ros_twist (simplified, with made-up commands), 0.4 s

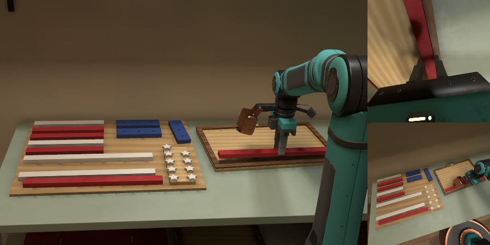R 584 115 55, 1 0 -100, -94 -35 -1, 27. Camera -910 201 823, 89 14 -43, 17 -98 5

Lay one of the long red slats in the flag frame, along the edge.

twist: {linear: {x: 0.003, y: -0.003, z: -0.024}, angular: {x: 0.00, y: 0.00, z: 0.00}}
gripper: {position: 0.019}
